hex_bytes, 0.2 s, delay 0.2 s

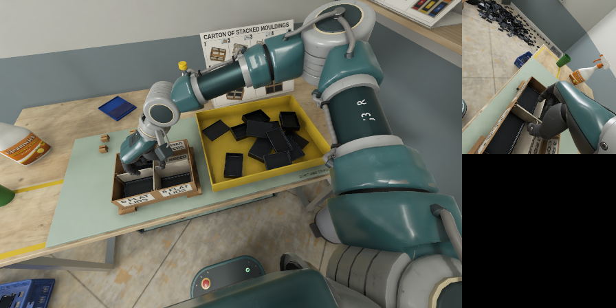R -232 441 250, 0 100 2, -95 1 -30, 34, tips 15 14 125, 15 80 125, 6 44 74, -10 40 66, -21 39 60. Base. Camera 578, 0 83 56, 100 0 0

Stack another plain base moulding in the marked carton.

7435D57F87E5803B3EA71800800800800800800800800800800800800800800800800800800
